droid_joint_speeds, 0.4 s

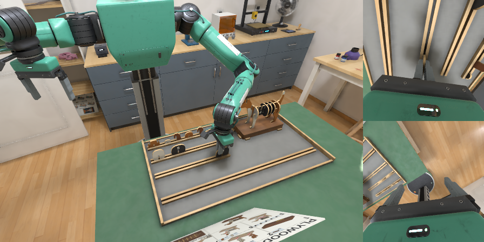R joints 99 74 -82 127 -78 101 -103, 427 -349 390, -1 0 -100, -39 -92 0, 110. L joints 46 37 -62 94 56 -90 -41, 579 210 62, 1 0 -100, -100 -1 -1, 5. Torso joints 761. Base. Camera 1040 -106 687, -74 23 -64, 32 95 -3

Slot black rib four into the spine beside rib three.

[0.00, 0.00, 0.00, 0.00, 0.00, 0.00, 0.00, 0.00, 0.07, 0.04, 0.03, 0.08, 0.08, -0.10, 0.08, 1.00, -0.001, 0.000, 0.000, 0.000]
